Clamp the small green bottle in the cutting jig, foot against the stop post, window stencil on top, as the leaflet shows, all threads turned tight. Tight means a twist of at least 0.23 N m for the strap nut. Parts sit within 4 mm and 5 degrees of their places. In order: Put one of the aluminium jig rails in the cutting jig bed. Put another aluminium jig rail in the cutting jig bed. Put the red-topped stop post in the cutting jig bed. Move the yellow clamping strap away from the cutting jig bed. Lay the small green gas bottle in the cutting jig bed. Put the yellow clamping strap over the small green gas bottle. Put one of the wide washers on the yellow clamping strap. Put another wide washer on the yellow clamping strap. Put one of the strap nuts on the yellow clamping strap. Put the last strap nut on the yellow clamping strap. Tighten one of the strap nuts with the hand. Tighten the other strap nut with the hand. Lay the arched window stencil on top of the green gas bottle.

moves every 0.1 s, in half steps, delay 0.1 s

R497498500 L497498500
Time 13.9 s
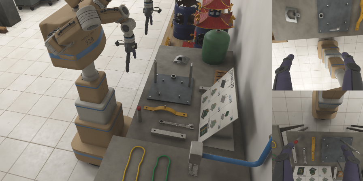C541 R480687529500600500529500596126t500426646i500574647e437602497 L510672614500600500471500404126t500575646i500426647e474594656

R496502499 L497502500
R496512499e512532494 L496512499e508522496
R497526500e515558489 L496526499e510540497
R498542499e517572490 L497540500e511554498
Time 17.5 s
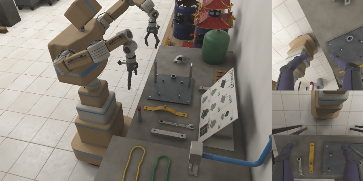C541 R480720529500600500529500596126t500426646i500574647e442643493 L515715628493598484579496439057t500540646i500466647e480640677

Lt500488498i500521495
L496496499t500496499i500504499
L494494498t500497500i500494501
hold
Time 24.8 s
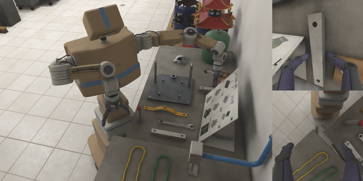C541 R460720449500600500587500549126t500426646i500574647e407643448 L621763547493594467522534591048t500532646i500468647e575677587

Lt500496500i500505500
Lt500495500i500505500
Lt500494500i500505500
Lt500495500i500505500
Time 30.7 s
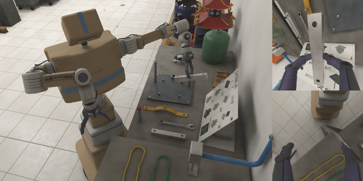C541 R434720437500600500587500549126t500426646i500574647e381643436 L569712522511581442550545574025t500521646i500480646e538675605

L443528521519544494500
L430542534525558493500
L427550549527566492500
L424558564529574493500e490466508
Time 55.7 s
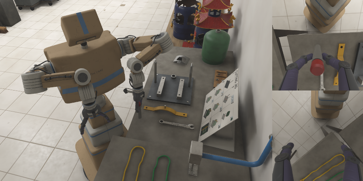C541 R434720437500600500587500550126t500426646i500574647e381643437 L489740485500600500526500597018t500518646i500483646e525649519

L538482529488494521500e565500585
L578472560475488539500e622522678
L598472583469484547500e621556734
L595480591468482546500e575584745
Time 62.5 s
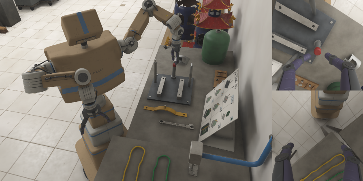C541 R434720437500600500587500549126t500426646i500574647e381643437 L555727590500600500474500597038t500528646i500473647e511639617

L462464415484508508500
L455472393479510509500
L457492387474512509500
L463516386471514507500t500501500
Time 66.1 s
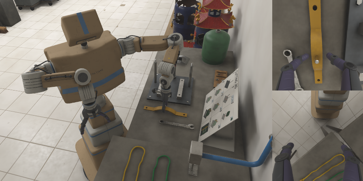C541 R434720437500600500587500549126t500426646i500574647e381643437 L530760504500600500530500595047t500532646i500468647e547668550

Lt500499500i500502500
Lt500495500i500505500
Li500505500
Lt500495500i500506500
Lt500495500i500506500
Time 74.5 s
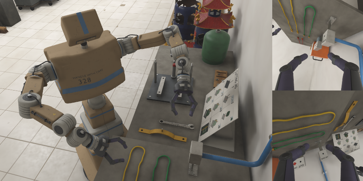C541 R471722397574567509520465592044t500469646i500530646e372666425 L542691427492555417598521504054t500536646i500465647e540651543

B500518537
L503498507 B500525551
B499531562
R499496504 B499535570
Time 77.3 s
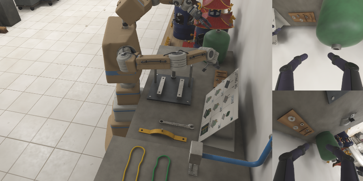C541 R616722570528567569430465563044t500469646i500530646e541666496 L624691647569554451544522587054t500536646i500465647e523651701

L497496493
hold
hold
hold
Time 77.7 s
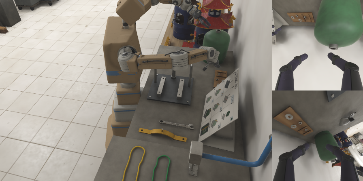C541 R616722571528567569430465562044t500469646i500530646e544666498 L624690648569554452543522587054t500536646i500465647e522651703

hold
hold
R496504502502498497500 L503496500501502496500
R496536519509488480500 L539500510498512474500
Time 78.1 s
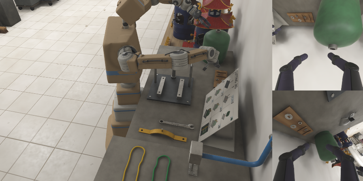C541 R617722572528567569430465562044t500469646i500530646e544666498 L624690649569554452544522587054t500536646i500465647e522651703

R495570538515478462500 L580506522496522453500
R491592548517476455500 L600524528497524442500
R487592547515480454500 L593538524497520442500
R477594547516482453500 L556532515499512460500
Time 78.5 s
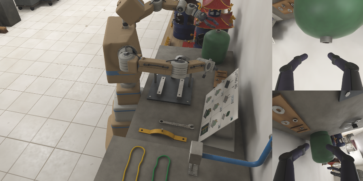C541 R616737580532553579415480548044t500469646i500530646e544679497 L641693652575531441560507580054t500536646i500465647e528663701

R473586542515484454500 L515512503498504482500
R476556527510490468500
R486522510 L494496498500498497500
hold
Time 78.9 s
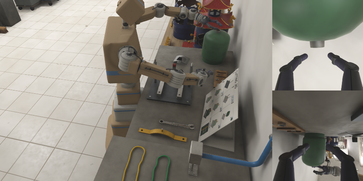C541 R612751587536537585408500539044t500469646i500530646e542697500 L645696654576521438563500577054t500536646i500465647e533674696

R498498499
hold
L498508496
L501522496
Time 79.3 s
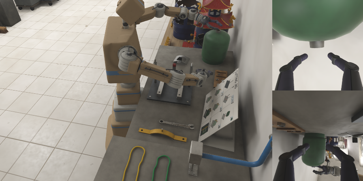C541 R612752587536537585408500539044t500469646i500530646e542698500 L646697654576521438563500578054t500536646i500465647e533674696

L501528496
L498526496
L497520498500500500500
L497518498
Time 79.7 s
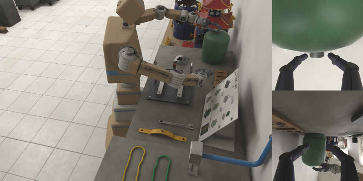C541 R612752587536537585408500539044t500469646i500530646e542698500 L647703653576521438563500578054t500536646i500465647e534678694

L495510497
hold
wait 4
L496494499
L494494501
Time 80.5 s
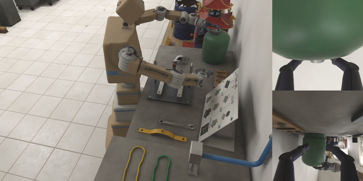C541 R612752587536537585408500539044t500469646i500530646e542698500 L647705653576521438563500578055t500536646i500465647e534680694

hold
hold
L495496497
Lt500495500i500505500
hold
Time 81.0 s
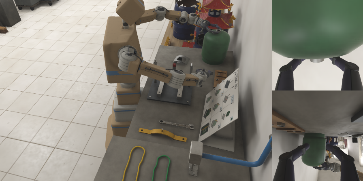C541 R612752587536537585408500539044t500469646i500530646e542698500 L646705653576521438563500578054t500536646i500465647e534679694

Lt500495500i500505500
Lt500495500i500506500
Lt500495500i500506500
Lt500495500i500506500
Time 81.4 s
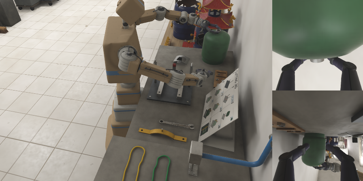C541 R612752587536537585408500539044t500469646i500530646e542698500 L646705653576521438563500578041t500529646i500472647e534680694

Lt500495500i500506500
Lt500495500i500501500
Lt500498500
Lt500490497i500518494
Lt500479492i500535485
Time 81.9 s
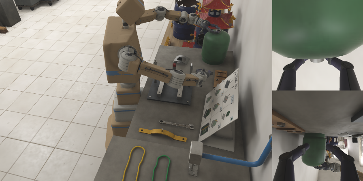C541 R612752587536537585408500539044t500469646i500530646e542698500 L646705653576521438563500578035t500524646i500473647e534680694

Lt500470485i500546474
Li500544475
Lt500470485i500544475
hold
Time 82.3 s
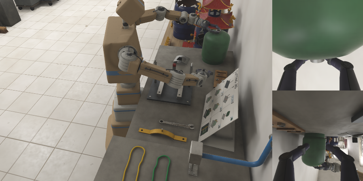C541 R612752587536537585408500539044t500469646i500530646e542698500 L647705653576521438563500577030t500522645i500476646e534680694

Lt500471486
hold
hold
L487496498
L481496492
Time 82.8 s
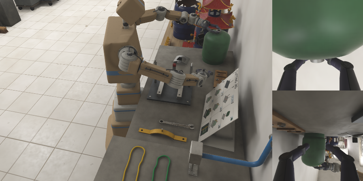C541 R612752587536537585408500539044t500469646i500530646e542698500 L647705653576521438563500578030t500523645i500476646e535680694

L471496479
L461496468
L457496460t500467485i500540477
L458496456
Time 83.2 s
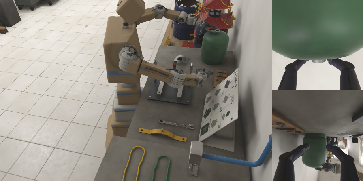C541 R612752588536537585408500539044t500469646i500530646e542698500 L643705650577521439562500578030t500526646i500480646e532678698

L458496451e494486508
L458496451
L462496454i500538479
L462496456
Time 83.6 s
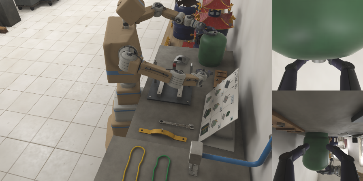C541 R612752588536537585408500539044t500469646i500530646e542698500 L636705643577521439562500578029t500526646i500480645e529675702

L476496471
L489498485
L497496493
hold
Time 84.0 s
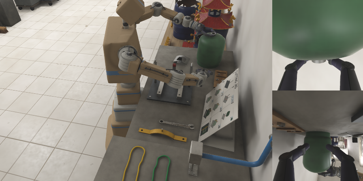C541 R612751588536537585408500539044t500469646i500530646e542698500 L634705640576521439563500578029t500526646i500480645e528674703

Lt500466484
hold
Lt500472488i500531485
Lt500489497i500513496
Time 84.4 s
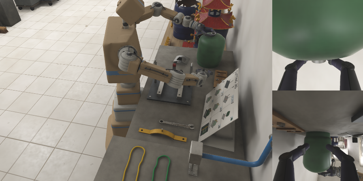C541 R612752588536537585408500539044t500469646i500530646e542698500 L634705641576521439563500578029t500526646i500480645e528674703

Lt500501500i500499500
Lt500503500i500497500
Lt500503500i500494501
Lt500509500i500485501
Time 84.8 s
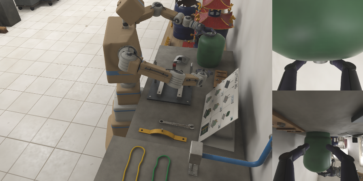C541 R612752587536537585408500539044t500469646i500530646e542698500 L634705640576521439563500578035t500531646i500479645e528674703

Lt500509499
Lt500508499
Lt500499500
Li500498500
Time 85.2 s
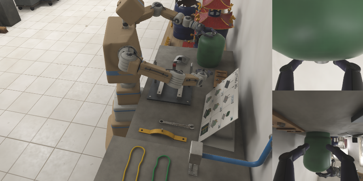C541 R612752587536537585408500539044t500469646i500530646e542698500 L633705639576521438563500578058t500540646i500466646e528674703

hold
hold
Lt500499500
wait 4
L498496499
hold
hold
hold
R498506503 L497498505
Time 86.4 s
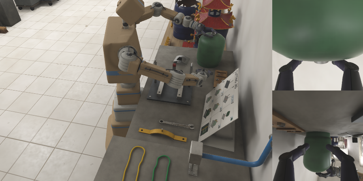C541 R612752587536537585408500539044t500469646i500530646e542698500 L634705639576521438563500578055t500536646i500465646e528674703

R498516510498500499500 L495498511
R497520515 L496500517
R498518513 L495500514
R497510508 L497500508
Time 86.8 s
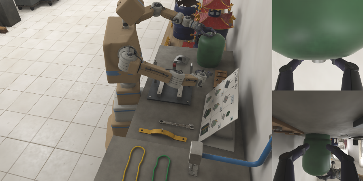C541 R612755590536538585408500539044t500469646i500530646e542701503 L633705642576521438563500578054t500536646i500465646e528674704

L496498502
hold
Li500500501
Lt500501500
hold
R498496499
hold
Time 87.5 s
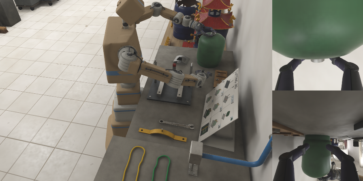C541 R612756590537538585408500539044t500469646i500530646e542702505 L633705643576521438563500577055t500536646i500464647e527675704

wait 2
Lt500495500i500506500
hold
Lt500495500i500506499
Lt500495500i500506499
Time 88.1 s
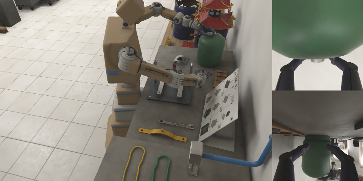C541 R613756591537538585408500539044t500469646i500530646e542702505 L633705643576521438563500578049t500533646i500467647e527675704

Lt500495500i500506500
Lt500495500i500505500
Lt500494500i500505500
Lt500494500i500506500
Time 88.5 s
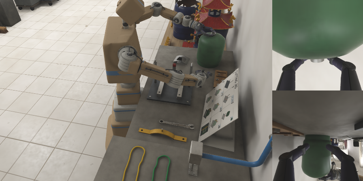C541 R613756591537538585408500539044t500469646i500530646e542702505 L633705643576521438563500578039t500528646i500473647e527675704

Lt500494500i500501500
Lt500498499i500503499
Lt500487495i500520493
Lt500476490i500536484
Lt500469485i500544475
L497498498i500543476
